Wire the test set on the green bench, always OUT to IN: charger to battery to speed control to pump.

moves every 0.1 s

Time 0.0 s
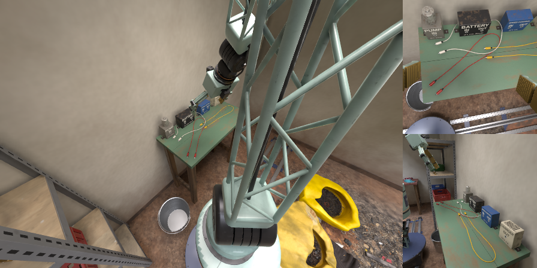C544 R508605410476588542585498553176e526440299

hold
B500499501
B500497502
B500494504
B500490506
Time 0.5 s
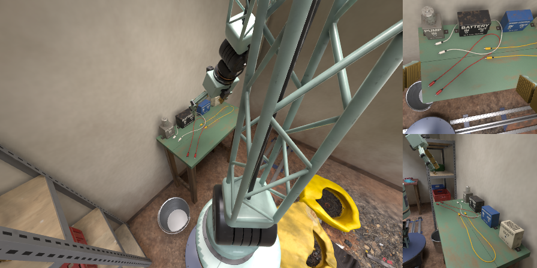C544 R508605410476588542585498553176e526440299

B500486509
B500483511
B500480513
B499477515
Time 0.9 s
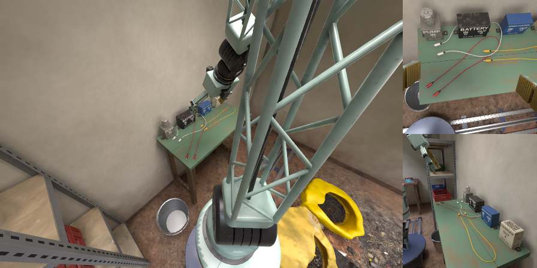C544 R508605410476588542585498553176e526440299

B499474517
B499470519
B498467521
B497463522
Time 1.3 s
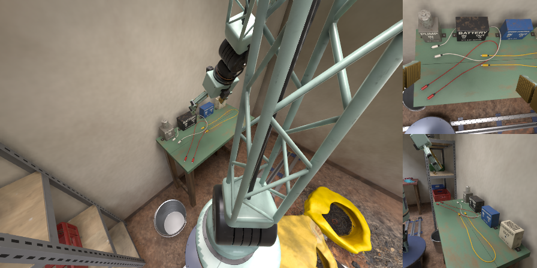C544 R508605410476588542585498553176e526440299

B497460524
B496457526
B494454528
B493451530
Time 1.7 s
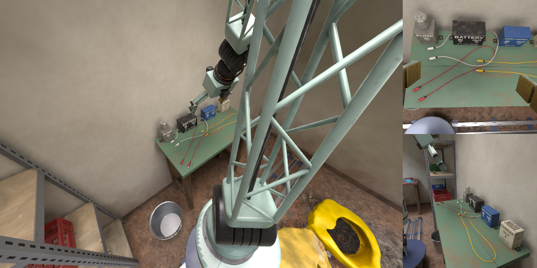C544 R508605410476588542585498553176e526440299

B491448531
B489446532
B488443534
B487440535
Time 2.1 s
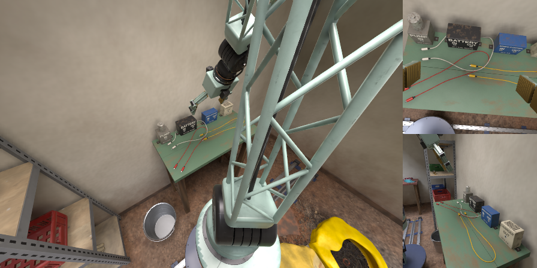C544 R508605410476588542585498553176e526440299

B484438536
B481437537
B479435539
B476433540
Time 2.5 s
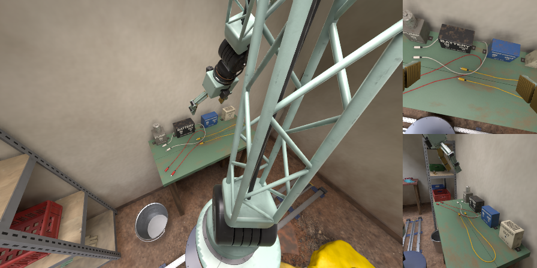C544 R508605410476588542585498553176e526440299

B473432540
B471432540
B469431541
B467431542
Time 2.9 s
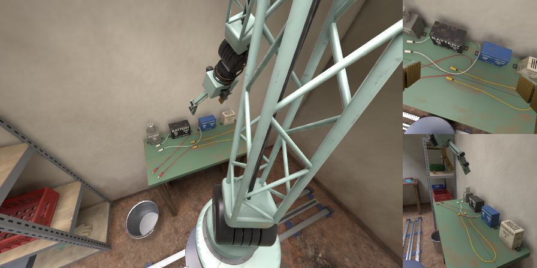C544 R508605410476588542585498553176e526440299

B464432542
B461433542
B459434542
B457435542
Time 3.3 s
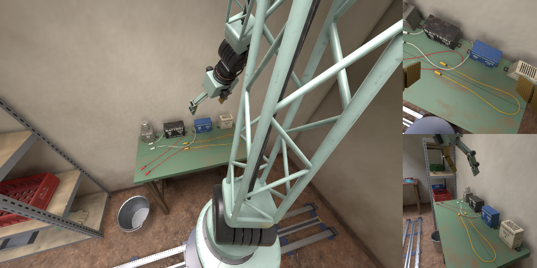C544 R508605410476588542585498553176e526440299

B455437542
B454438542
B453440541
B451443541
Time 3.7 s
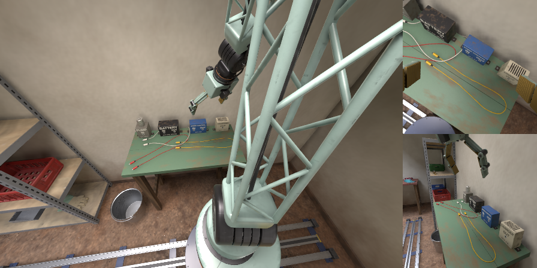C544 R508605410476588542585498553176e526440299

B450446540
B450448540
B450451539
B450454538
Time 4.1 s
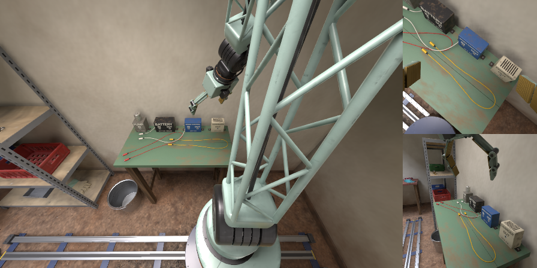C544 R508605410476588541585498553176e526440299

B450457537
B451460536
B452463535
B453466533
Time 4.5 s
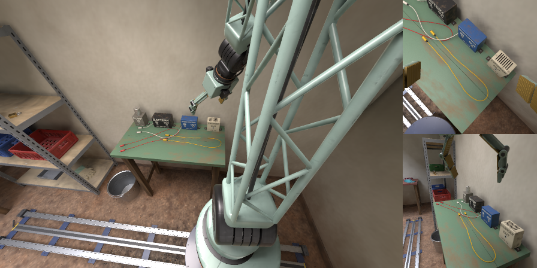C544 R508605410476588542585498553176e526440299

B455468532
B456471531
B458474529
B461476527
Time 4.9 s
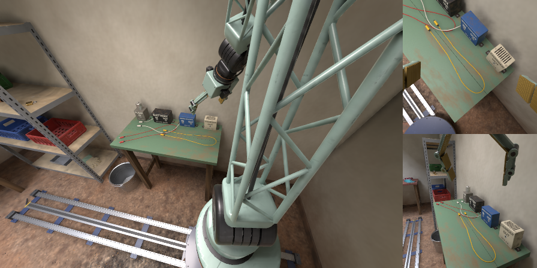C544 R508605410476588542585498553176e526440300

B463479526
B465482524
B468484522
B471485520
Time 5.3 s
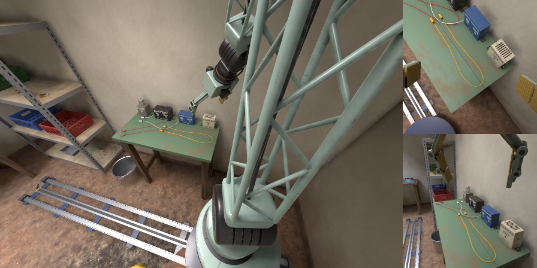C544 R508605410476588542585498553176e526440299

B474487519
B477490517
B479491514
B482492512
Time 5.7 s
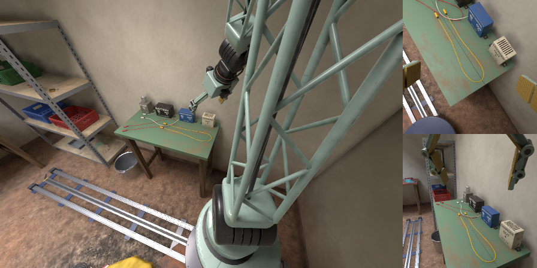C544 R508605410476588542585498553176e526440299

B485494510
B489496508
B492497506
B495498504
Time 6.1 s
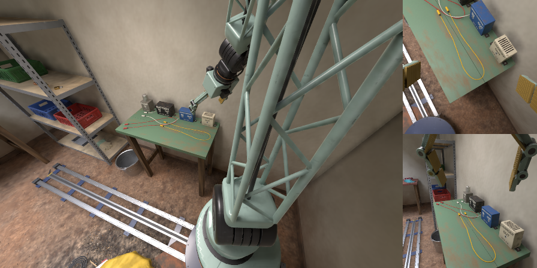C544 R508605410476588542585498553176e526440299

B497499502
hold
hold
hold
hold
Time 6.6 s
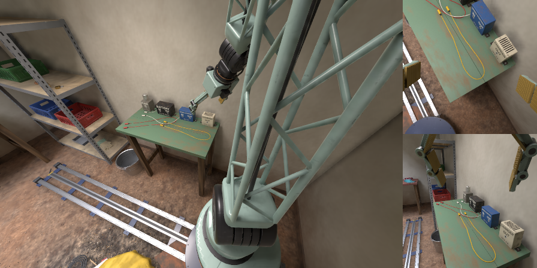C544 R508605410476588542585498553176e526440299

R500503500e500503500
R500509500e500509500
R500517500e500517500
R500523500e500521502
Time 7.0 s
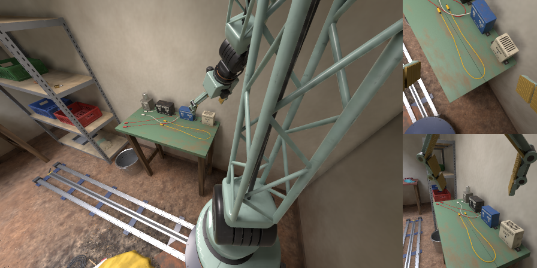C544 R508605410476588541585498553176e526440300

R500528500e500523506
R500525500e500522504
R500522500e500521500
R500519499e500521498
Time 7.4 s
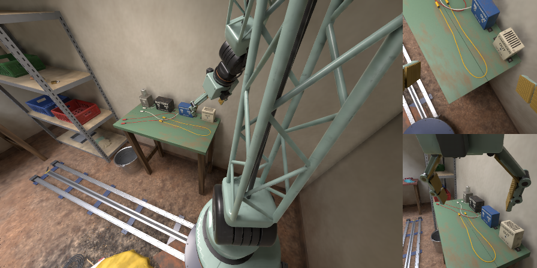C544 R508606410476588542585498553176e526440301

R500520500e500521499
R500521500e500521501
R500521500e500521500
R500521500e500521499
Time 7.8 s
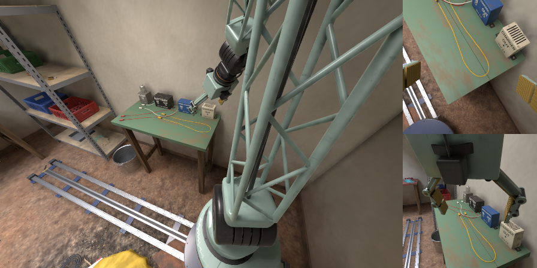C544 R508607410476588541585498553176e526440301

R500521500e500521499
R500520500e500521498
R500516499e500520494
R500509499e500515493
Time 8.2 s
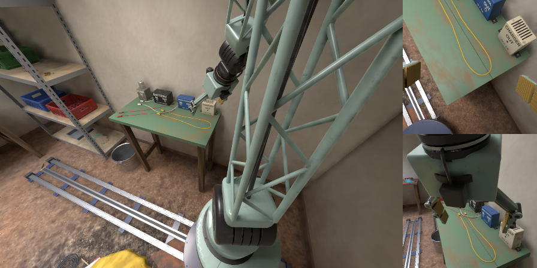C544 R508606410476588541585498553176e526440300

hold
hold
hold
R500501500
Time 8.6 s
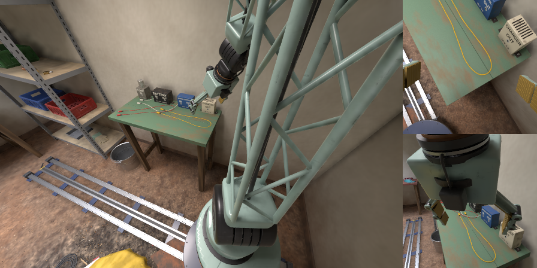C544 R508605410476588542585498553176e526440299

hold
R500501500500500500460
R499500501500499500460
R497500503500497499460
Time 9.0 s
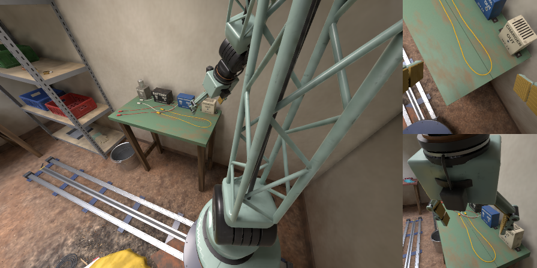C544 R507605410475588541584498554162e526440299

R494499506501494497460
R490499509501490494460
R486498512502486492460
R483498515502483492460
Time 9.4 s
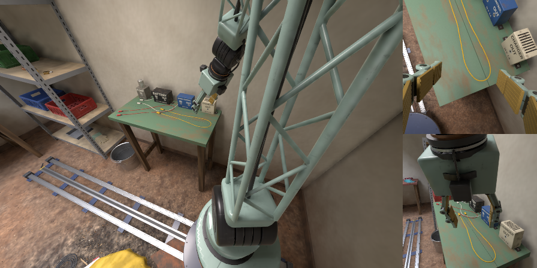C544 R503604414477589539573489567104e525440302

R482498516502482492460
R482497515502483492460
R482497515502483492460
R482497516502482492460
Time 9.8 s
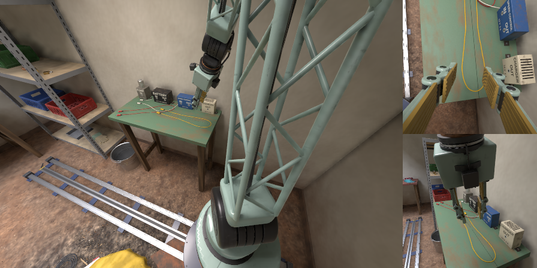C544 R495603421479591535551480584047e522441308

R482498516502482492470
R482497514503483492500
R483497515503483492500
R482497516503482492500
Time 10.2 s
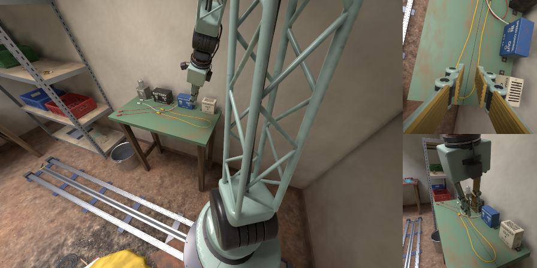C544 R488602427483593533524472593024e519443314

R482498516502482492500
R482498515502483492500
R482498515503483493500
R482497515503483493500
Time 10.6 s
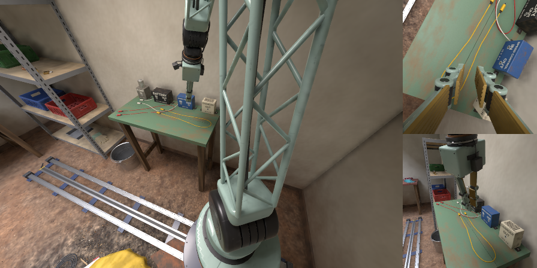C544 R480601434486594531496468595024e515444320

R482498516502482492500
R482498516502482492500
R483498515503483492500
R483498515503483492500
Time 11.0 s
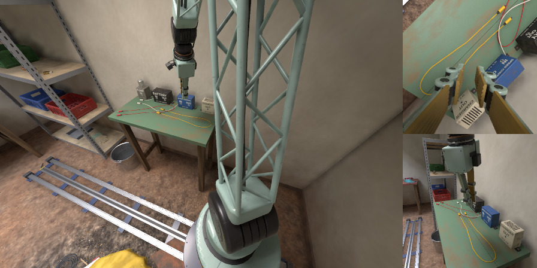C544 R473600440490595530468468589024e510447326

R482497516503483492500
R483497516503482492500
R483498515503482492500
R482498516503483492500
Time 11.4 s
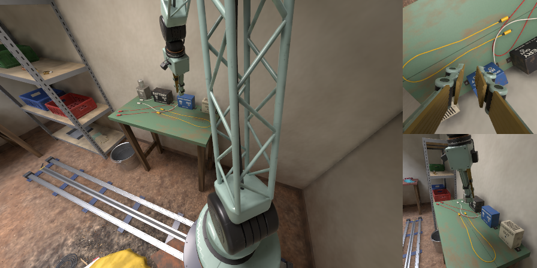C544 R465599447494595531442472576024e505449331

R482498515502483491500
R482498515502483491500
R483497516503483492500
R483498515503482492500
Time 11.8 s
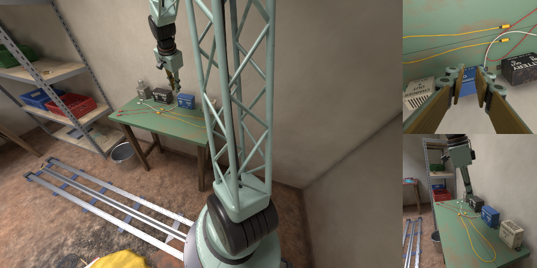C544 R458598454499595533421479558024e499452336

R483498516503482492500
R482498516503483492500
R482497515503483492500
R482497516503483492500
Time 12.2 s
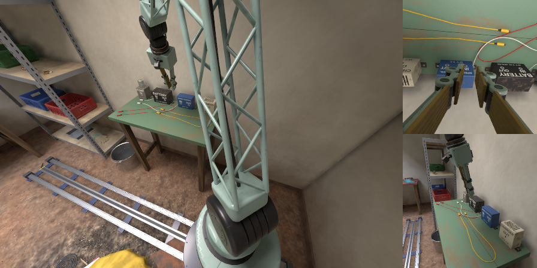C544 R451597460502594535407489534024e494454341

R483497515503483492500
R484499514502484492500
R487499512502487494500
R491498509502490496500
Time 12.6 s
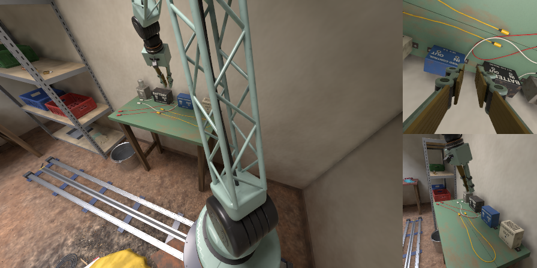C544 R444596466504593538401499514024e489457344

R496499504
R498500502501498499500
hold
hold
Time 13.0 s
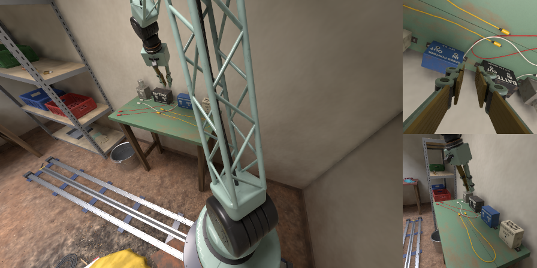C544 R444596467505592539401501510024e488458345

hold
hold
R499502500500499501500
R497505499500495501500
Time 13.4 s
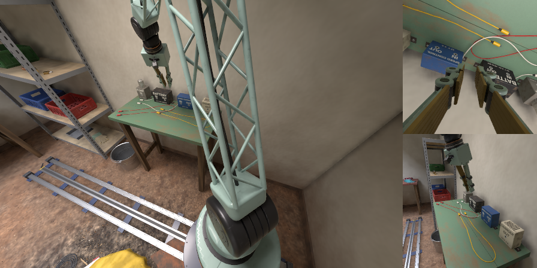C544 R443597467503592539400500509024e488458345

R494509499500491500500
R491513499500487500500
R489517500500484500500
R489518499500482501500
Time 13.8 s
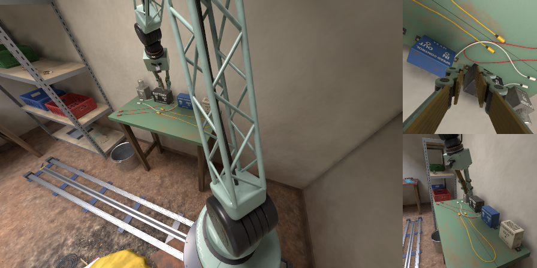C544 R439603467496592539401501489024e488459347

R487518499500481501500
R488518499500481501500
R488519499500481501500
R488519499500481501500
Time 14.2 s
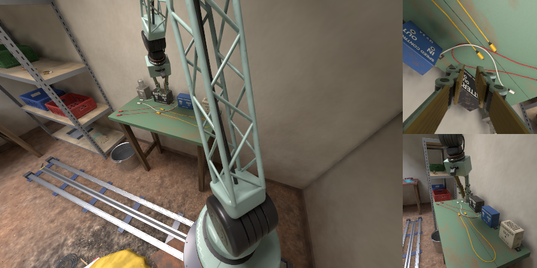C544 R434610466485592536408500462024e488461351

R487519499499481501500
R487519499499481500500
R488518499500481500500
R488519499500481501500
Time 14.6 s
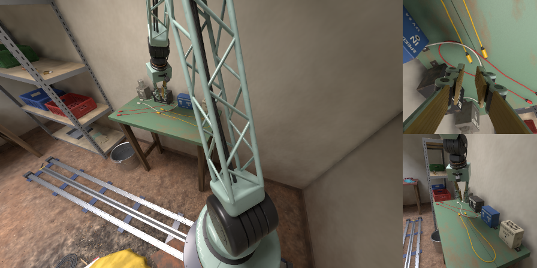C544 R429619466477592531422501438024e487464357

R488518499500481501500
R488519499499481501500
R487519499499481501500
R488518499500481501500
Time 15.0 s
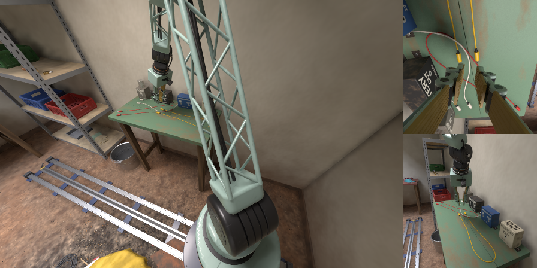C544 R423627465469593522442500419024e486470365

R488518498500482501500
R491514499500485500500
R493511500500489500500
R496506499500493501500
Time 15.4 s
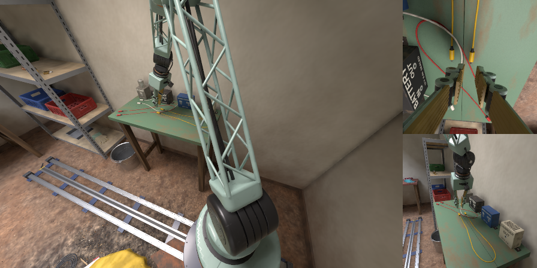C544 R420632465466593516459500409024e484475371

R499503500500497501500
hold
hold
R500502500500500500495
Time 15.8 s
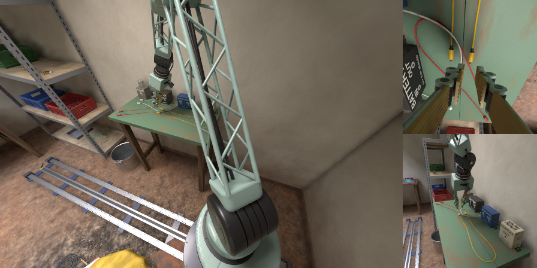C544 R420633465465592515461500408024e484475372

R500506500
R499516500
R499526499
R499533499
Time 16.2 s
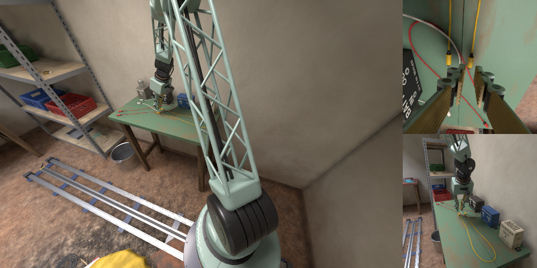C544 R419641465465593515461500408019e483478375

R500532499
R500525500
R500516500
R500508500
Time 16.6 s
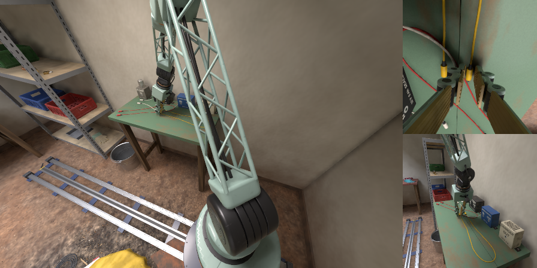C544 R419650465465592515461500408019e480483380

hold
R500502500
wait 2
R500502500500500500491
R500502500500500500491
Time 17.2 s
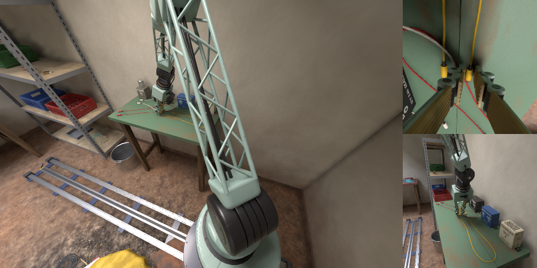C544 R419650465465592515461500408013e480484380

R500502501500500500491
R500502501500500500494
R500502501500500500494
R500502501500500500494
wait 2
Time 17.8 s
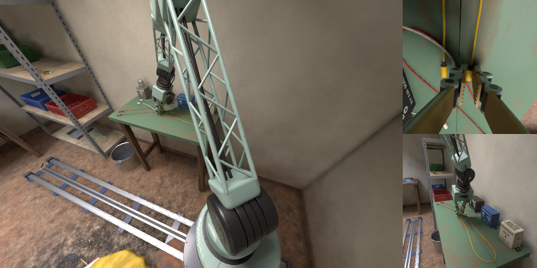C544 R419650465465592515461500408011e480484381

R500501500
R500499500
R501492500500501499500
R503483500500502500500
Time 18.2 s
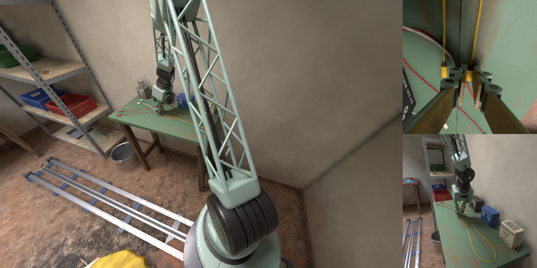C544 R419649465465592515460500408011e480483380

R510475498500506500500
R519474496500510500500
R528474494500514500500
R534477493500517500500
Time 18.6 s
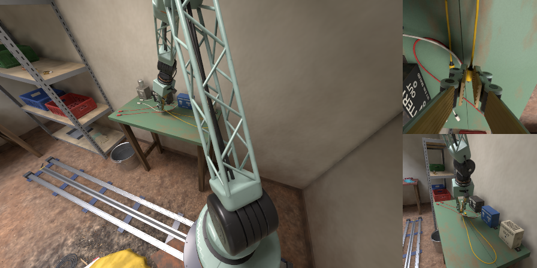C544 R427639463467592521448500415011e486474372

R537482492499518499500
R538487492499519499500
R539492492499520499500
R539495491499520499500
